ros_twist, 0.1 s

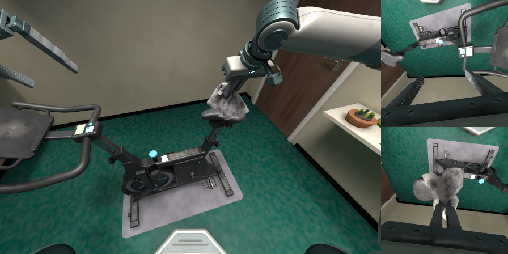R 587 -146 1212, 43 10 -90, -24 97 -1, 10. L 508 398 1325, 45 -12 -88, -18 96 -22, 128. Base. Head 0 47. Camera 135 2 1510, 68 0 -73, 0 -100 0

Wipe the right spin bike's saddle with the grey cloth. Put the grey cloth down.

right_twist: {linear: {x: 0.149, y: -0.120, z: -0.130}, angular: {x: 0.01, y: -0.03, z: -0.24}}
right_gripper: {position: 0.006}
left_twist: {linear: {x: 0.000, y: 0.000, z: 0.000}, angular: {x: 0.00, y: 0.00, z: 0.00}}
left_gripper: {position: 0.128}
cmd_vel: {linear: {x: 0.000, y: 0.000}, angular: {z: 0.00}}
head: {pan: 0.00, tilt: 0.00}
